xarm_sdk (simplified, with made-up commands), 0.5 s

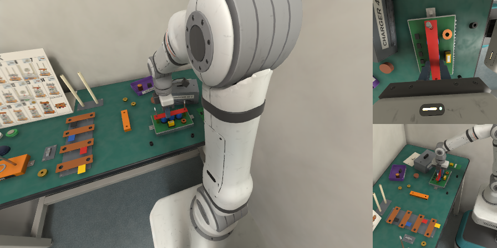R 466 47 73, 0 0 -100, -100 0 0, 23. Camera -5 124 555, 60 -22 -77, -34 -94 0
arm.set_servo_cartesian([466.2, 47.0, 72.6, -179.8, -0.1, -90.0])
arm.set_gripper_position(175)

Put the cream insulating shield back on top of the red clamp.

arm.set_servo_cartesian([468.9, 46.2, 92.0, -179.6, -0.2, -90.2])
arm.set_gripper_position(283)
